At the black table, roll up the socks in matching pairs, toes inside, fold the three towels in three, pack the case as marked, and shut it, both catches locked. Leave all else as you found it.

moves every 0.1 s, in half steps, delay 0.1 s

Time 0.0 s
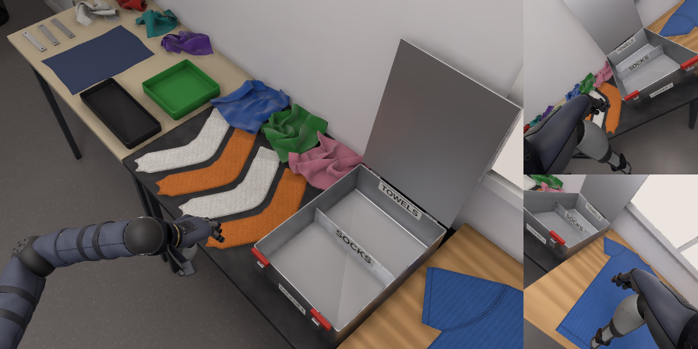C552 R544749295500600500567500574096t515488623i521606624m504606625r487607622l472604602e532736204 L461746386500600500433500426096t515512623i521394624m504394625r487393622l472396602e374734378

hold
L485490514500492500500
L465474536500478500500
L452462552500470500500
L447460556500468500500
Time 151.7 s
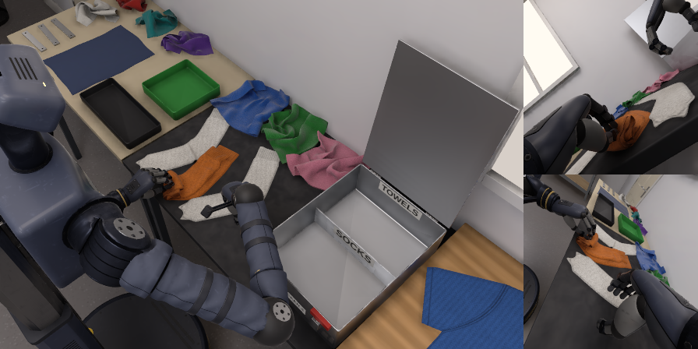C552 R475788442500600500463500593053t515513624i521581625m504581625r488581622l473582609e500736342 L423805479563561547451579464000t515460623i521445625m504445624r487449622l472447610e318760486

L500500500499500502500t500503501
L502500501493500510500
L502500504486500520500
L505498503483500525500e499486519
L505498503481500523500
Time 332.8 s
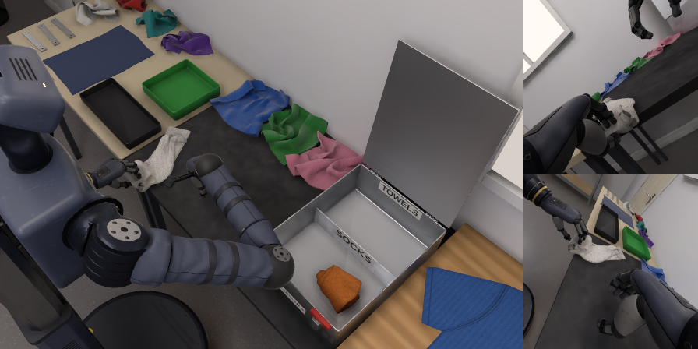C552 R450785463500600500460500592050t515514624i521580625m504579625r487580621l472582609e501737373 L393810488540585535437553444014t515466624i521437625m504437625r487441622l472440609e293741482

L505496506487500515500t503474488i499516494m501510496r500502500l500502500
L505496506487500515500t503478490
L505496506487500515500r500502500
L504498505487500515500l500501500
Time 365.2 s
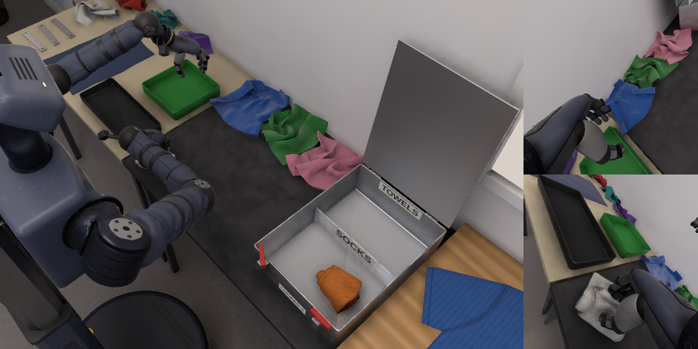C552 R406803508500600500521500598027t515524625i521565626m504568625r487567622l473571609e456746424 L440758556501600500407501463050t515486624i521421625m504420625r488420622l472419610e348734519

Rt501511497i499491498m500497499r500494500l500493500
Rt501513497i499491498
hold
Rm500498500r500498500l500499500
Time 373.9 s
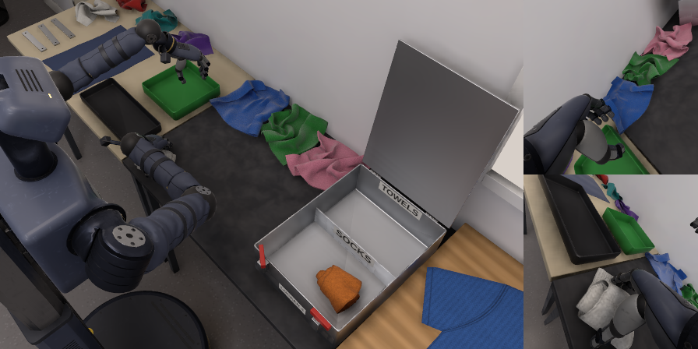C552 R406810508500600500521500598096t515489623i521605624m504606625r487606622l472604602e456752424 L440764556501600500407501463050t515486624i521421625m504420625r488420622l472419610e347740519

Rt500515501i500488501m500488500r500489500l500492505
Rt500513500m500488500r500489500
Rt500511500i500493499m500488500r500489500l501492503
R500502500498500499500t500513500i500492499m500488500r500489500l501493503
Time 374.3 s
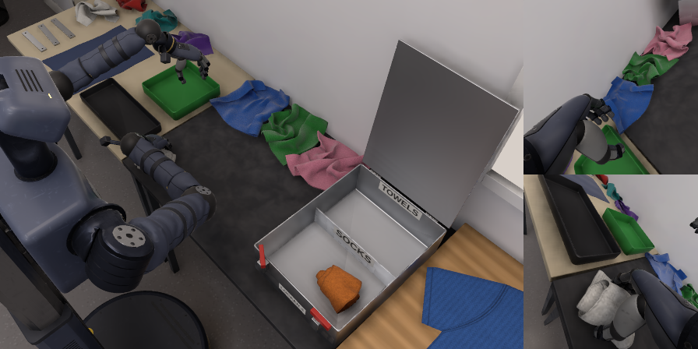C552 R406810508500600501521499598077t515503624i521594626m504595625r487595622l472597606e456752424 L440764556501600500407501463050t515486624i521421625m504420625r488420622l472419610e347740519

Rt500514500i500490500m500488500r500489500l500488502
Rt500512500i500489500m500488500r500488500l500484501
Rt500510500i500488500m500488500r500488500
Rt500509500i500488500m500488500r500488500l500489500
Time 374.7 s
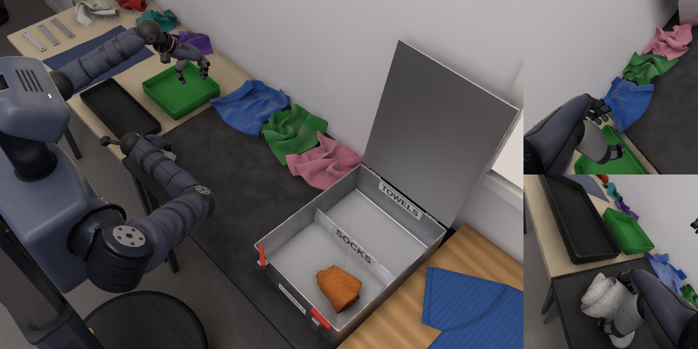C552 R406810508500600500521500598050t515517625i521584626m504581625r487581622l473582609e455752424 L440764556501600500407501463050t515486624i521421625m504420625r488420622l472419610e347740519

Rt500509500i500488500m500488500r500487500l500488500
Rt500509500i500488500m500489500r500494500l500490500
Rt500504500i500492500m500495500r500494500
Rt500505500i500493500m500496500
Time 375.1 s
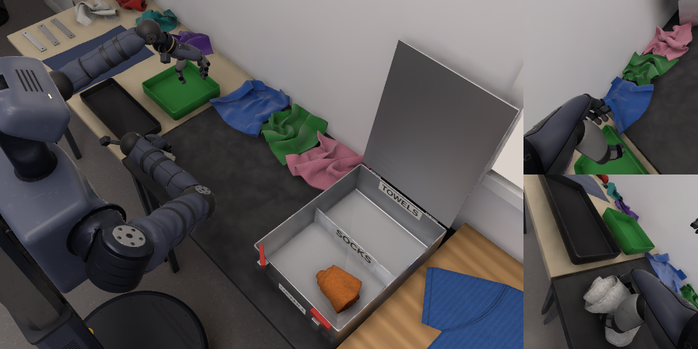C552 R406810508500600500521500598027t515526625i521570626m504566625r487566622l472567609e455752424 L440764556501600500407501463050t515486624i521421625m504420625r488420622l472419610e347740519

R501502498t500505498i500497499m500499499r500494500l500496500
Rt501510497i500495498m500497499r500495499l500495500
Rt501514496i500493498m500496499r500495499
Rm500496499
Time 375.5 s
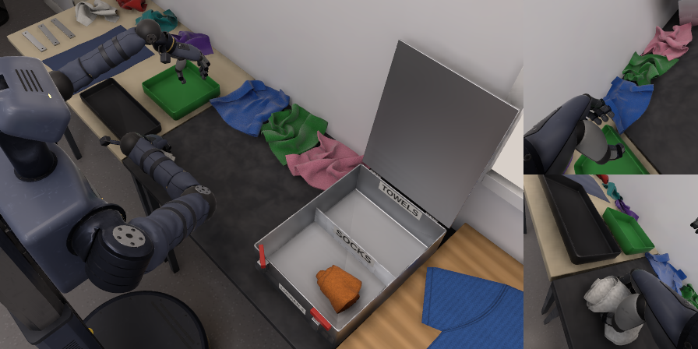C552 R406810508500600500521500598020t515530624i521565625m504564625r487561622l472562609e455752424 L440764556501600500407501463050t515486624i521421625m504420625r488420622l472419610e347740519

R500500500l500499500
hold
hold
Rt500508498
Rt500507498i500496499
hold
Rt500506498
Ri500497499
Rt500506499m500498500
hold
Rt500507498i500496499
Rt500507498l500499500
Rt500506498i500497499
Rt500505499i500497500r500498500
hold
hold
Rt500505499
Rt500504499i500498499
Rt500503500
Rt500502500i500499500m500499500
hold
Rl500499500
Rr500498500
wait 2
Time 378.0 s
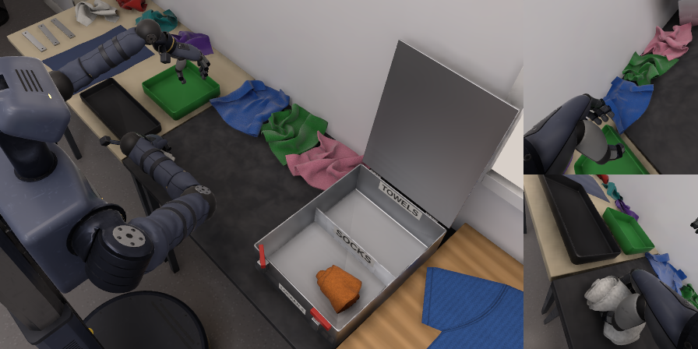C552 R406810508500600500521500598018t515530625i521563626m504562626r487557622l472559609e455752424 L440764556501600500407501463050t515486624i521421625m504420625r488420622l472419610e347740519

hold
hold
Rt499503500
hold
Rm500498500
Rt500504499r500498499l501499500
Ri500498500
Rl500498500
Rl500499500
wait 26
R504486498e503506495
R507470497
R507464497m500498499
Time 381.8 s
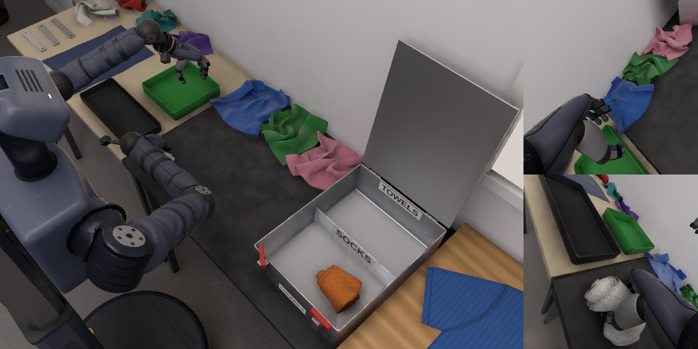C552 R406809508500600500521500598017t515530625i521563626m504561626r487557622l472557609e456753423 L440764556501600500407501463050t515486624i521421625m504420625r488420622l472419610e347740519

R507462497
R508462496
R513460495
R530458482500502500500
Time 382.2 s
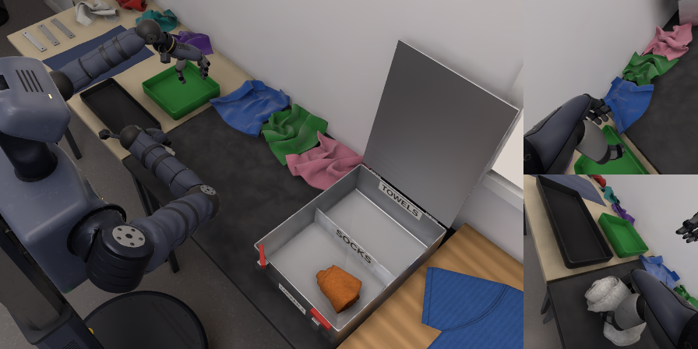C552 R408801507500600500521500598017t515530625i521563626m504561625r487556622l472557609e459751423 L440764556501600500407501463050t515486624i521421625m504420625r488420622l472419610e347740519

R547454467500506500500
R560452459500508500500e561486472
R560454456500508500500e558488470
R559454458500508500500e550498464
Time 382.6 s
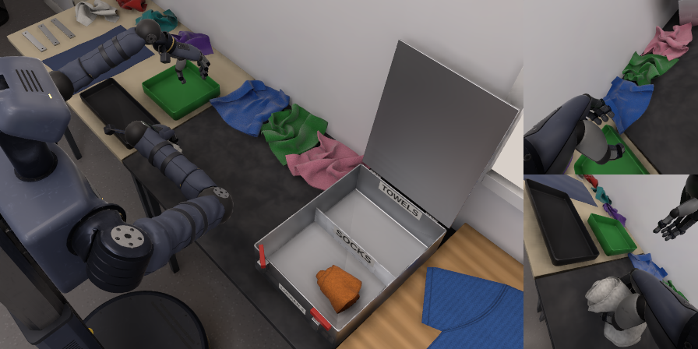C552 R417791501500600501525499597017t515530625i521563626m504561625r487556622l472557609e468749420 L440764556501600500407501463050t515486624i521421625m504420625r488420622l472419610e347740519

R559454458498508499500
R560454459497508500500
R560452459499506502500
R560452459500506500500
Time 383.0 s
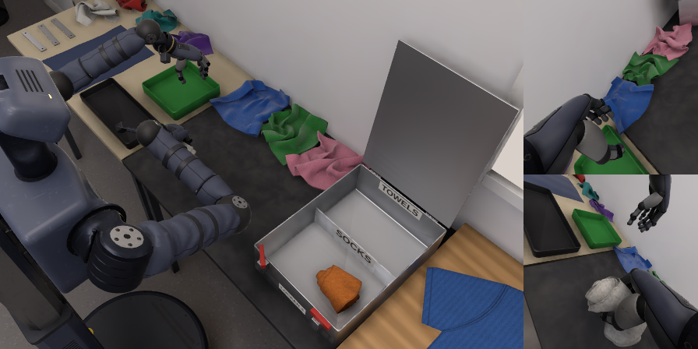C552 R429781493500600500530500595017t515530625i521563626m504561625r487556622l472557609e479747412 L440764556501600500407501463050t515486624i521421625m504420625r488420622l472419610e347740519

R561456457498508499500
R565466455498510499500
R570478451500512500500e545486446
R574484449500512500500
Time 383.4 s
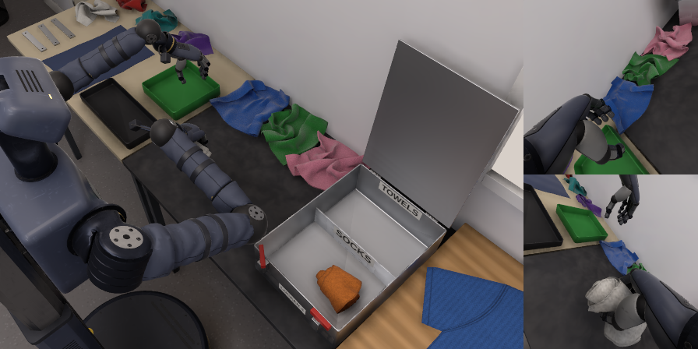C552 R443772484500600500536499593017t515530625i521563626m504561625r487556622l472557609e488745403 L440764556501600500407501463050t515486624i521421625m504420625r488420622l472419610e347740519

R574484449497512500500
R574482449497512500500
R573482451500512500500
R574484449500512500500
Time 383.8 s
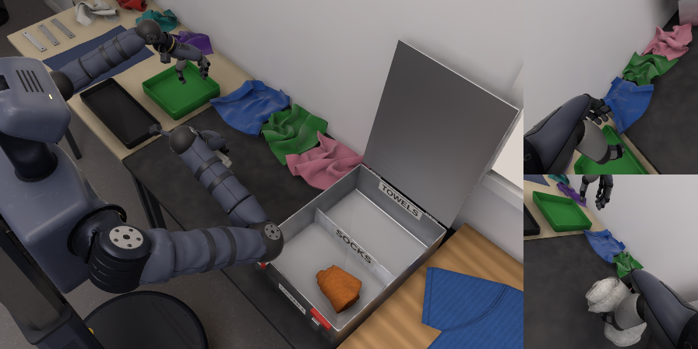C552 R459769473500600500544500590017t515530625i521563626m504561625r487556622l472557609e497742390 L440764556501600500407501463050t515486624i521421625m504420625r488420622l472419610e347740519

R574484449500512500500e529478430
R576484450498512499500
R576482450498512499500
R573482451500512500500
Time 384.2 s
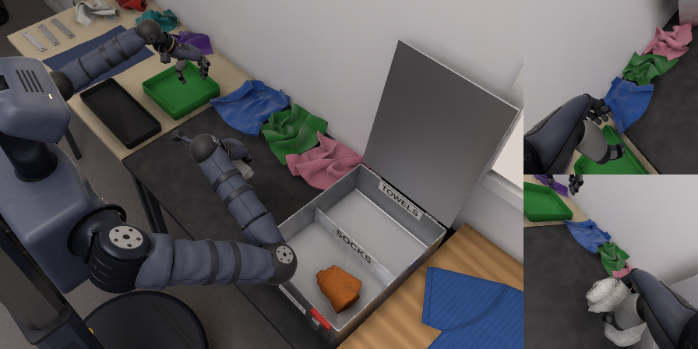C552 R475765462500600500552500586017t515530625i521563626m504561625r487556622l472557609e504739375 L440764556501600500407501463050t515486624i521421625m504420625r488420622l472419610e347740519

R574484449500512500500
R574484449500512500500
R574484449500512500500
R567492449498514499500e503474436
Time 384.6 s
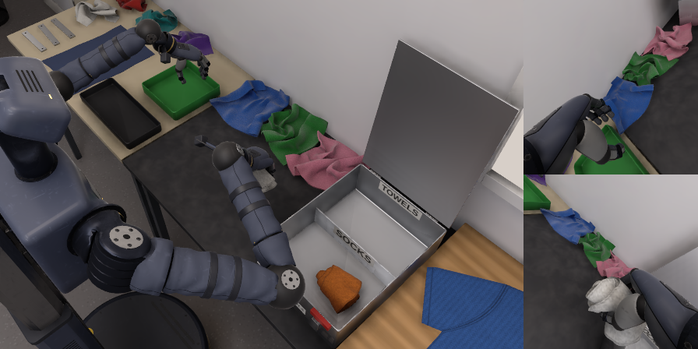C552 R491762452500600500559500581016t515530625i521563626m504560625r487556622l472557609e506734359 L440764556501600500407501463050t515486624i521421625m504420625r488420622l472419610e347740519

R561500450498514499500
R559504451500512500500
R558504448500512500500
R559504446500512500500
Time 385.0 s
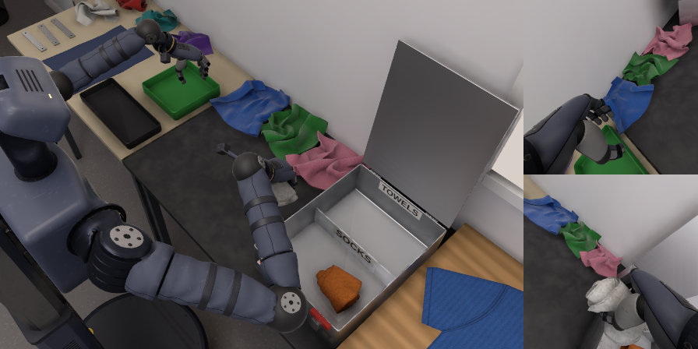C552 R505761441500600500566500575016t515530625i521562626m504560625r487556622l472557609e506730345 L440764556501600500407501463050t515486624i521421625m504420625r488420622l472419610e347740519

R560504449500512500500
R560504449500512500500
R557506450500512500500
R557504450500514500500
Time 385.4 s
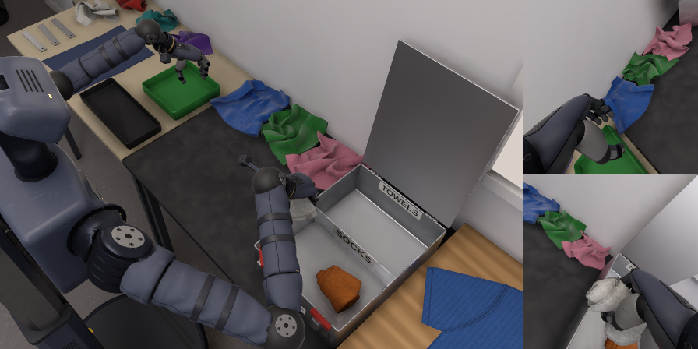C552 R518762430500600500573500569016t515530625i521562626m504560625r487556622l472557609e504726333 L440764556501600500407501463050t515486624i521421625m504420625r488420622l472419610e347740519

R555508453500512500500
R536526469
R514544488
R501554498
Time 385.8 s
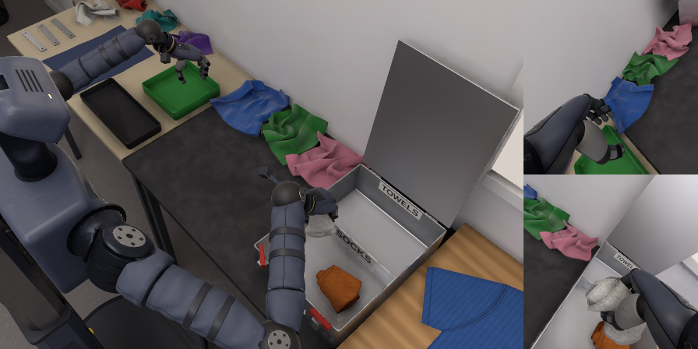C552 R528765421500600500578500563016t515531625i521562626m504560625r487556622l472557609e501723325 L440764556501600500407501463050t515486624i521421625m504420625r488420622l472419610e347740519

R500556500
R498556499e497510500
R498556499501502498500
R501556498
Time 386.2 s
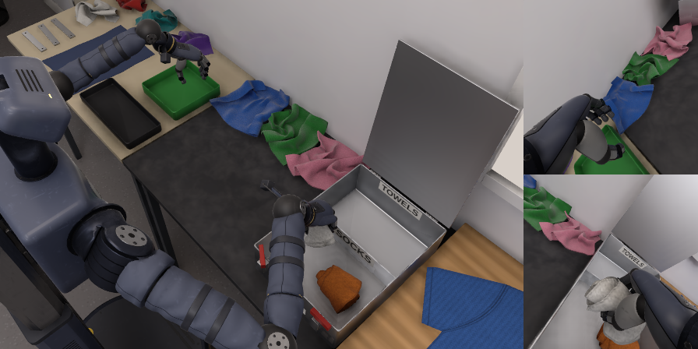C552 R529777421500600500578500563016t515531625i521562626m504560625r487556622l472557609e500726325 L440764556501600500407501463050t515486624i521421625m504420625r488420622l472419610e347740519

R500556500
R501554498
R501552498
R500534497
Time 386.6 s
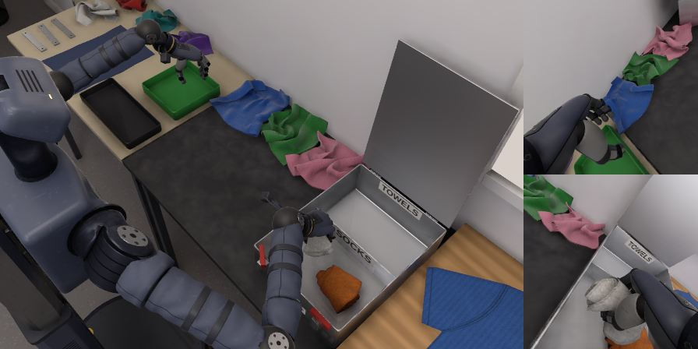C552 R529788421500600500578500562016t515531625i521562626m504560625r487556622l472557609e499730325 L440764556501600500407501463050t515486624i521421625m504420625r488420622l472419610e347740519

hold
hold
hold
hold
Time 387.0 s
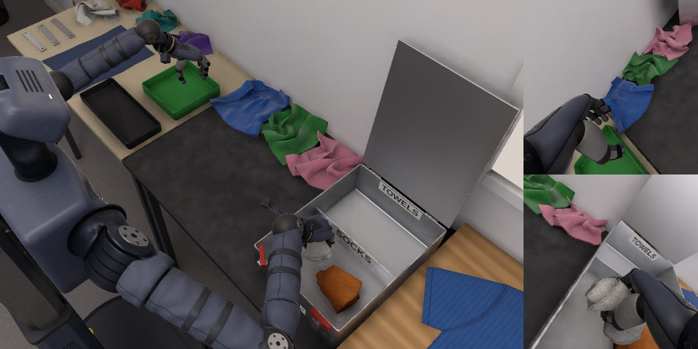C552 R529793421500600500578499562016t515531625i521562626m504560625r487556622l472557609e499731325 L440764556501600500407501463050t515486624i521421625m504420625r488420622l472419610e347740519

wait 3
R499518502
R498538503
R498546503
R498546503
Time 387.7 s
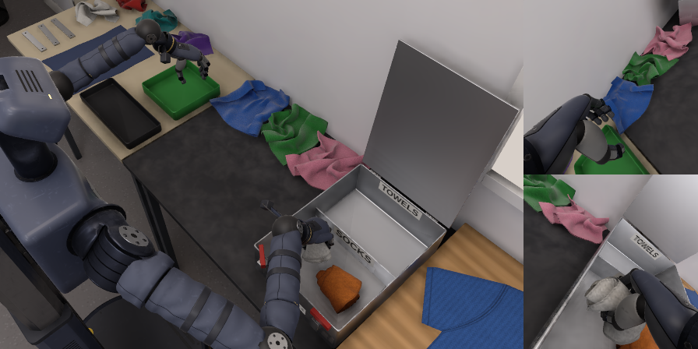C552 R529797421500600500578499562016t515531625i521562626m504560625r487556622l472557609e498733326 L440764556501600500407501463050t515486624i521421625m504420625r488420622l472419610e347740519

R498544503
R496542502
R496526502
hold
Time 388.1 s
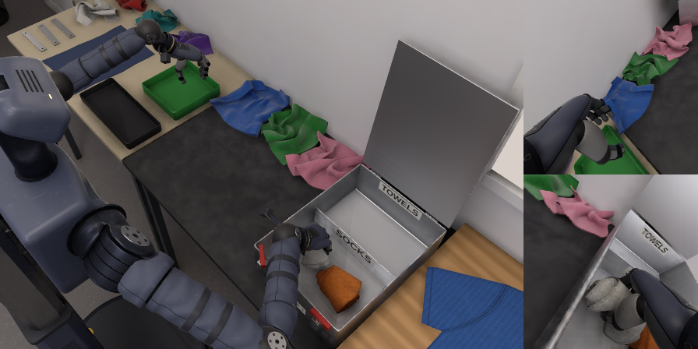C552 R528806422500600501578500563016t515531625i521562626m504560625r487556622l472557609e497738328 L440764556501600500407501463050t515486624i521421625m504420625r488420622l472419610e347740519

hold
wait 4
Rt500502500i500500499m500501501r501500500l500501500
Rt500491501i500511501m500512502r500513503l499511502
Rt500474501i500527501m500525502r500530502l499526502
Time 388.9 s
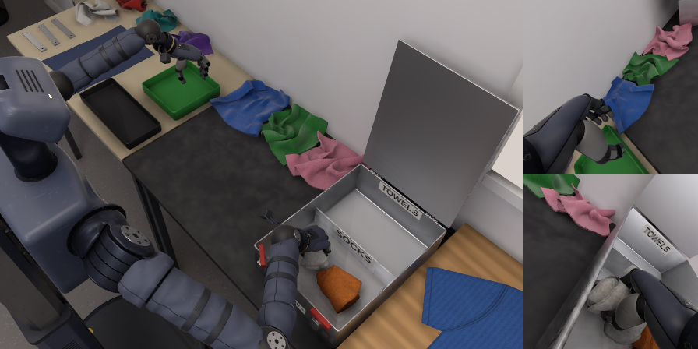C552 R528807422500600500578499562017t515530625i521563625m504561626r487557622l472558609e497738328 L440764556501600500407501463050t515486624i521421625m504420625r488420622l472419610e347740519

Rt500467499i500532500m500529500r500534500l499535497
Rt500475498i500523498l501522496
R500500500m500515498r501513498l502512496
Rr500508498l501507497
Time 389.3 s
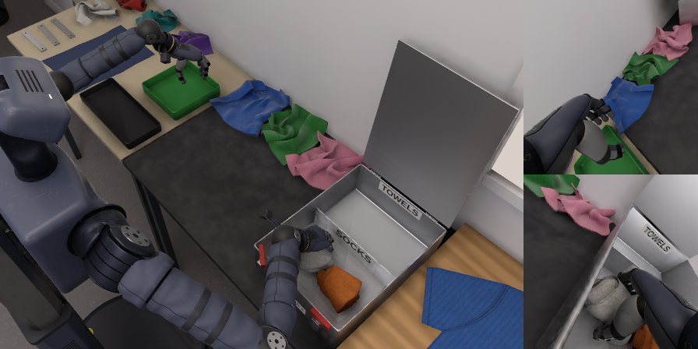C552 R528807422500600500578499562081t515498625i521596626m504592627r487592623l472593608e497738328 L440764556501600500407501463050t515486624i521421625m504420625r488420622l472419610e347740519

Rr500505499
hold
hold
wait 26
R498494499t500495500i499502501m500505500r500505500l500504498
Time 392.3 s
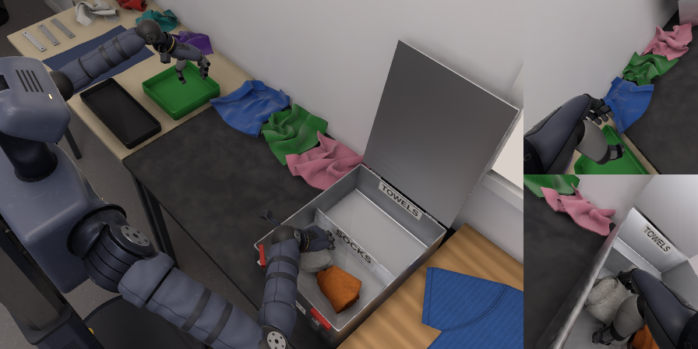C552 R528807422500600500578499562088t515495624i521598625m504599625r487599622l472598605e497738328 L440764556501600500407501463050t515486624i521421625m504420625r488420622l472419610e347740519

R497490498t500494500i500506500m500506500r500506500l500505497
R500488497l500504498
R501488498
R500488500
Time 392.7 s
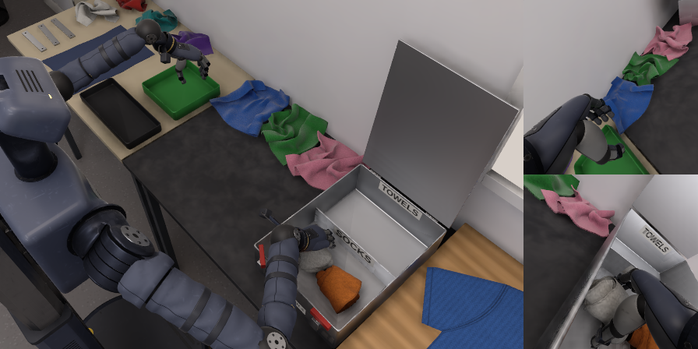C552 R528805421500600501578499562096t515489624i521603625m504604626r487604622l472602604e497737328 L440764556501600500407501463050t515486624i521421625m504420625r488420622l472419610e347740519

R500488500
hold
hold
hold
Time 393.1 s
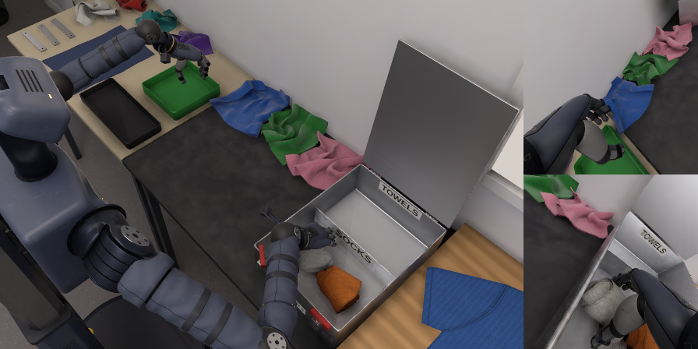C552 R528804421500600500578499562096t515489623i521603625m504604626r487605622l472603603e497736327 L440764556501600500407501463050t515486624i521421625m504420625r488420622l472419610e347740519

R499482502
R499466502
R500458500e508476496
R498458499
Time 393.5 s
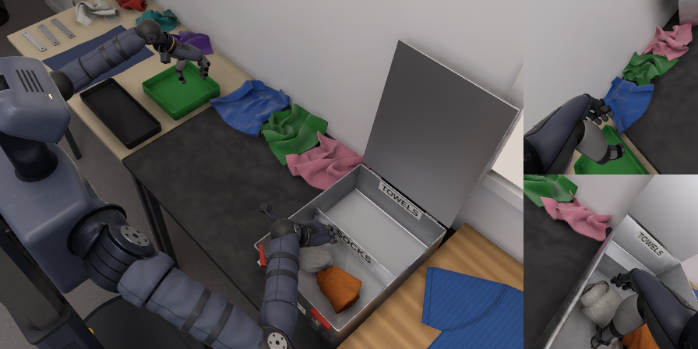C552 R528799422500600501578499562096t515489623i521603625m504604626r487605622l472603603e498735327 L440764556501600500407501463050t515486624i521421625m504420625r488420622l472419610e347740519

R501458498
R500458500
R499448502
R496440502
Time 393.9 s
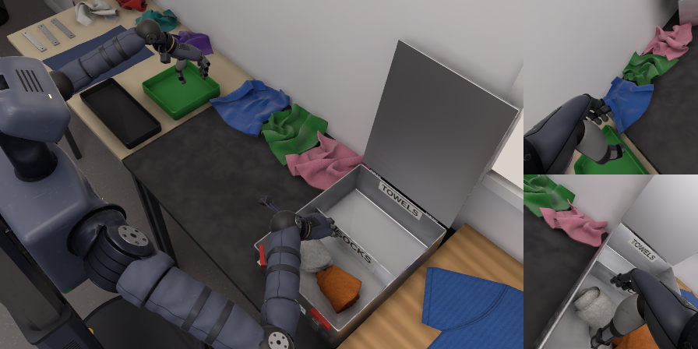C552 R528790421500600500578499562096t515489623i521603625m504604626r487605622l472603603e499731326 L440764556501600500407501463050t515486624i521421625m504420625r488420622l472419610e347740519

R498436503
R498436503
R497434505
R497436505
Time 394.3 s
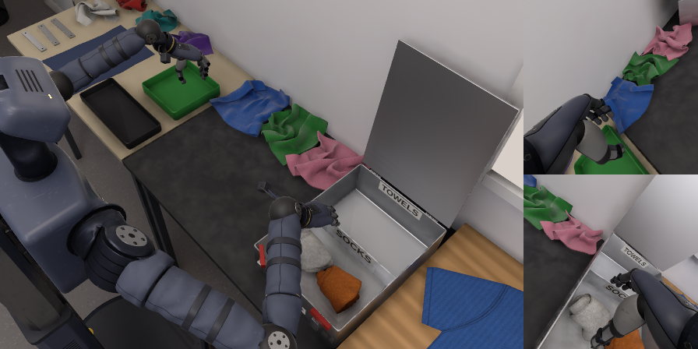C552 R527776422501600501578499562096t515489623i521603625m504604626r487605622l472603603e500727325 L440764556501600500407501463050t515486624i521421625m504420625r488420622l472419610e347740519

R498436503
R496440502
R497462500
R499486502
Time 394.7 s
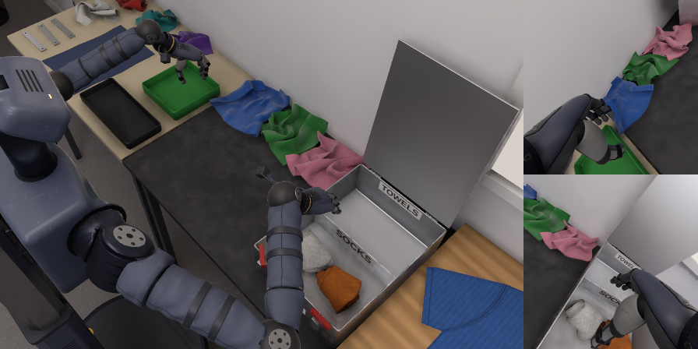C552 R526763423501600501578499562096t515489623i521603625m504604626r487605622l472603603e502724326 L440764556501600500407501463050t515486624i521421625m504420625r488420622l472419610e347740519

hold
hold
R495502535500496500500t500507501i500497500m500496500r500496500l500497502 L531502480500502500500t500499500r500502500l500502500
R487500571500492500500t500515501i500489500m500489500r500488500l500491504e522524569 L562504460499506502500t500494500i500503500m500501500
